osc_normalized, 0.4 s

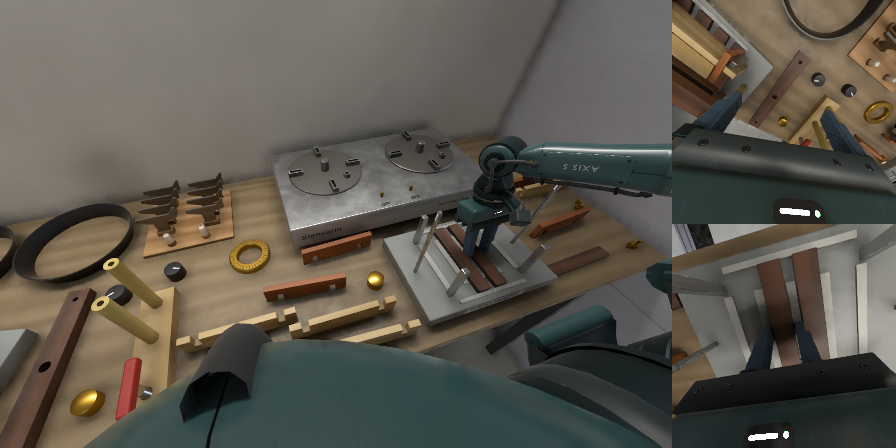R 339 -428 855, -25 1 -97, 0 100 1, 32. L 450 430 1037, 0 0 -100, 32 -95 0, 110. Base. Head -18 48. Camera 104 -24 1320, 64 -21 -74, -31 -95 0

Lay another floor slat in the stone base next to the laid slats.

[-0.002, -0.005, 0.038, 0.000, 0.000, 0.000, 0.24, 0.000, 0.000, 0.000, 0.000, 0.000, 0.000, -1.00, 0.000, 0.000, 0.000, 0.000, 0.000]
